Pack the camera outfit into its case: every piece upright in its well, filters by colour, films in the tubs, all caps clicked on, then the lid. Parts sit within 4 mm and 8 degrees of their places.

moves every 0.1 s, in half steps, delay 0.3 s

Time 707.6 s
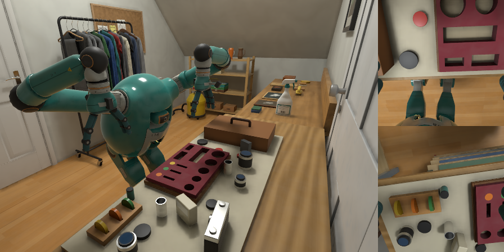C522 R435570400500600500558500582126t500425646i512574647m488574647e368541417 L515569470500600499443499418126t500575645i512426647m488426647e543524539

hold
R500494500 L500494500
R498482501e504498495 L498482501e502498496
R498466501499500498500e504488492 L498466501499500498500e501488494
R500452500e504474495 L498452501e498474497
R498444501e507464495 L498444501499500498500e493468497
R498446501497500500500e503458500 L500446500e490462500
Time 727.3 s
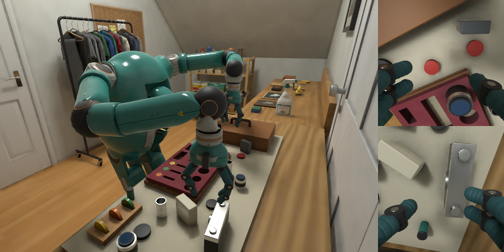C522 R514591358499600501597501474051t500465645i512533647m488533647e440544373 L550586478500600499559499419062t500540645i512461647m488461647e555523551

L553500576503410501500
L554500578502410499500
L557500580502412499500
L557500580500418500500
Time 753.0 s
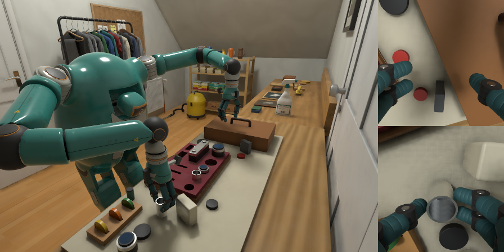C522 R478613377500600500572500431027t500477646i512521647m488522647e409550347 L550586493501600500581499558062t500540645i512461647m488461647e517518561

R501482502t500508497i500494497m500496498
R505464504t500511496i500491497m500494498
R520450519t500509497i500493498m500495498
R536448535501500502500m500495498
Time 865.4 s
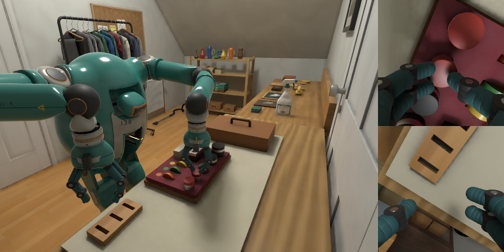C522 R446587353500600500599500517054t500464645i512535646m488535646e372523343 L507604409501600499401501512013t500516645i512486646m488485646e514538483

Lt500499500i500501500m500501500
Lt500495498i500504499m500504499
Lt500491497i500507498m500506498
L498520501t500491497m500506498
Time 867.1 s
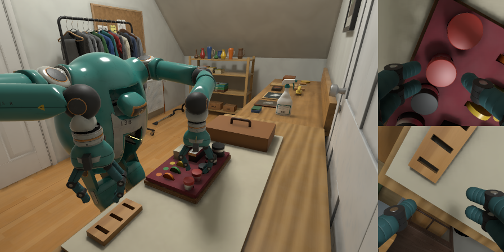C522 R446587353500600500599500517054t500464645i512535646m488535646e372523343 L507604409501600500401501512044t500531646i512470647m488470647e514538483

hold
hold
Lt500495500i500505500m500504500
Lt500494500m500505500
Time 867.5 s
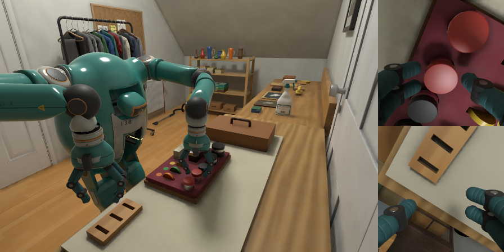C522 R447587353500600500599500517054t500464645i512535646m488535646e372523343 L507608409500600500401501512044t500531646i512470647m488470647e514540483

Li500505500m500505500
Lt500494500i500505500m500505500
Lt500494500i500505500m500505500
Lt500499500i500501500m500505500
Lt500497499i500502499m500501500
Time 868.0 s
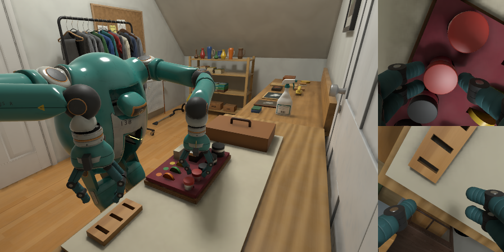C522 R446587353499600500599500517054t500464645i512535646m488535646e372523343 L507608409501600500401501512035t500526646i512475647m488474647e514540483

Lt500492497i500506498m500504498
Lt500485495i500510497m500508497
Lt500482494i500513496m500511496
Lt500484494
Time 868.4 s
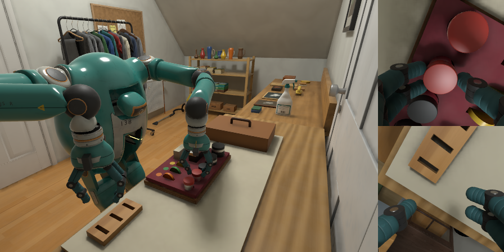C522 R446587353499600500599500517054t500464645i512535646m488535646e372523343 L507608409501600500401501512032t500526646i512476647m488477647e514540483

Lt500485495i500513496m500511497
hold
hold
L500484500
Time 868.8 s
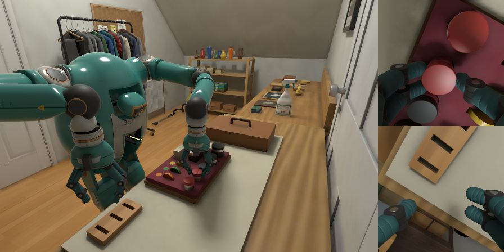C522 R446587353499600500599500517054t500464645i512535646m488535646e372523343 L507608409500600500401500512028t500522645i512477647m488478646e514540483

L500470500
L500478500
L498494501
L500500500
hold
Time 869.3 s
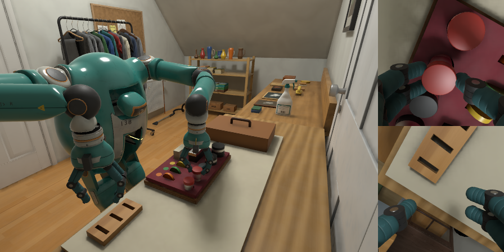C522 R447587353499600500599500517054t500464645i512535646m488535646e372523343 L507604409501600500401501512028t500522645i512477647m488478646e514538483

hold
L498510501
L498518501
L497522499
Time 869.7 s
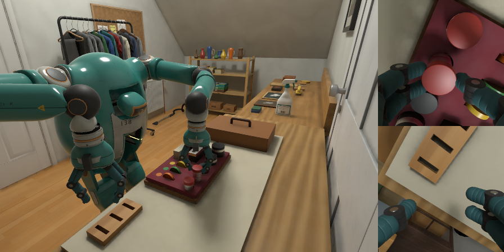C522 R447587353499600500599500517054t500464645i512535646m488535646e372523343 L507604409500600500401500512028t500522645i512477647m488478646e514537483

L499520498
hold
L500502500
hold
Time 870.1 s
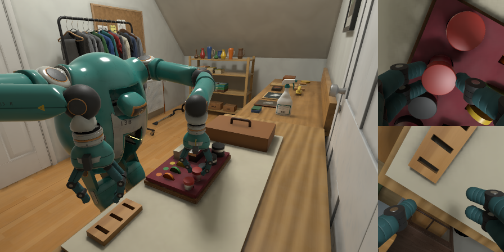C522 R447587353499600500599500517054t500464645i512535646m488535646e372523343 L507607409500600500401500512028t500522645i512477647m488478646e514539483

hold
L500502500t500493498i500507499m500506499
L500504500t500501500i500501500m500501500
Lt500501500i500498500m500498500
Lt500502500i500497500m500497500
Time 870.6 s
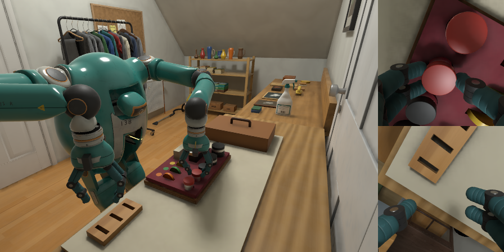C522 R446587353499600500599500517054t500464645i512535646m488535646e372523343 L506608409500600500401501512028t500522645i512477646m488478646e514540483

Lt500503500i500496500m500496500
L500496500t500506500i500494500m500494500
L500478500i500496500
L501454502500496500500
